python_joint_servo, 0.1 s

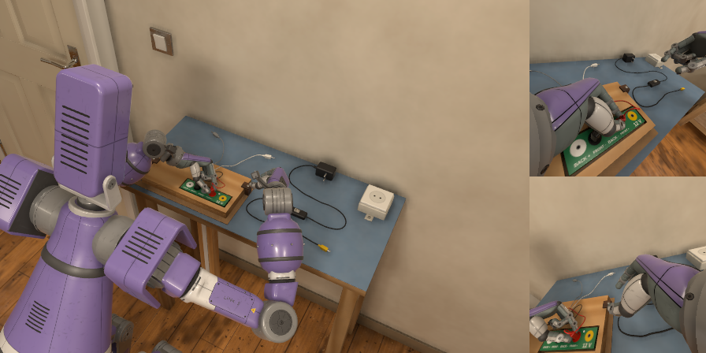R joints 48 57 2 124 70 -65 65, 515 -217 145, 19 74 -65, 97 -24 0, 20, tips 15 23 124, 15 71 125, 7 43 74, -10 40 66. L joints 67 17 -32 110 56 -78 50, 489 -64 51, -31 -65 -69, -94 33 11, 1, tips 14 -35 124, 16 -55 126, 6 -45 64, -10 -42 57. Torso joints 350. Base. Camera -382 -677 1202, 62 31 -72, 47 -88 3
right.servo_j([0.834, 0.995, 0.043, 2.171, 1.225, -1.128, 1.126])
right.gripper.move(0.020)
right.move_thumb(0.015, 0.023, 0.124)
right.move_index(0.015, 0.071, 0.125)
right.move_middle(0.007, 0.043, 0.074)
right.move_ring(-0.010, 0.040, 0.066)
left.servo_j([1.169, 0.303, -0.559, 1.923, 0.975, -1.356, 0.865])
left.gripper.move(0.001)
left.move_thumb(0.014, -0.035, 0.124)
left.move_index(0.016, -0.055, 0.126)
left.move_middle(0.006, -0.045, 0.064)
left.move_ring(-0.010, -0.042, 0.057)
torso.move(0.350)
base.move(0.000, 0.000, 0.000)

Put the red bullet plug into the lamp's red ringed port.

right.gripper.move(0.019)
right.move_thumb(0.015, 0.022, 0.124)
left.servo_j([1.171, 0.303, -0.560, 1.922, 0.976, -1.359, 0.866])
left.gripper.move(0.015)
left.move_thumb(0.015, -0.023, 0.125)
left.move_index(0.015, -0.071, 0.126)
left.move_middle(0.006, -0.043, 0.073)
left.move_ring(-0.010, -0.041, 0.062)
